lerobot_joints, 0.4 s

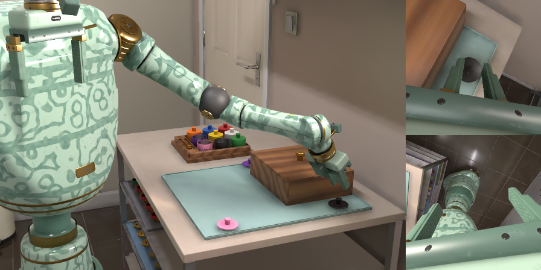R joints 129 53 -89 117 -106 133 -160, 345 -226 479, 0 0 -100, 0 -100 0, 110. L joints 48 30 -27 50 33 -89 -80, 588 520 83, 21 52 -83, 94 -35 2, 30. Torso joints 395. Base. Camera 1042 -780 670, -55 77 -32, 82 57 -1
{"right_j1.pos": 129.3, "right_j2.pos": 52.6, "right_j3.pos": -89.0, "right_j4.pos": 116.7, "right_j5.pos": -106.5, "right_j6.pos": 133.4, "right_j7.pos": -160.5, "right_grip.pos": 100, "left_j1.pos": 48.3, "left_j2.pos": 30.1, "left_j3.pos": -26.8, "left_j4.pos": 50.1, "left_j5.pos": 33.5, "left_j6.pos": -88.9, "left_j7.pos": -79.9, "left_grip.pos": 27, "t1.pos": 395.2, "forward.pos": 0.0, "left.pos": 0.0, "turn_left.pos": 0.0}

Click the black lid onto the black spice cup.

{"right_j1.pos": 129.3, "right_j2.pos": 52.6, "right_j3.pos": -89.0, "right_j4.pos": 116.7, "right_j5.pos": -106.4, "right_j6.pos": 133.4, "right_j7.pos": -160.5, "right_grip.pos": 100, "left_j1.pos": 48.2, "left_j2.pos": 29.9, "left_j3.pos": -27.3, "left_j4.pos": 49.3, "left_j5.pos": 32.7, "left_j6.pos": -87.6, "left_j7.pos": -80.1, "left_grip.pos": 27, "t1.pos": 395.2, "forward.pos": 0.0, "left.pos": 0.0, "turn_left.pos": 0.0}
